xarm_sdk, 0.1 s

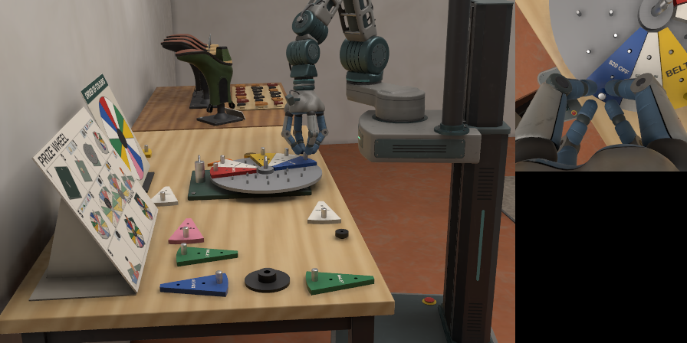R 324 135 77, -3 20 -98, 43 -88 -19, 23, tips 0 -21 157, 21 0 157, 0 21 157, -21 0 157. Base. Camera 222 1845 552, 13 -94 -30, -99 -13 -3
arm.set_servo_cartesian([324.1, 134.6, 76.8, -168.9, -3.5, 25.5])
arm.set_gripper_position(123)
arm.move_thumb(0.0, -21.0, 157.3)
arm.move_index(21.2, 0.0, 157.0)
arm.move_middle(0.0, 21.2, 157.3)
arm.move_ring(-21.0, 0.0, 157.4)
base.move(0.0, 0.0, 0.0)

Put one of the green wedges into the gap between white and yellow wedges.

arm.set_servo_cartesian([330.4, 137.1, 108.9, -170.0, -3.0, 25.6])
arm.move_thumb(0.0, -21.1, 157.3)
arm.move_index(21.8, 0.0, 157.0)
arm.move_middle(0.0, 21.5, 157.3)
arm.move_ring(-22.0, 0.0, 157.3)
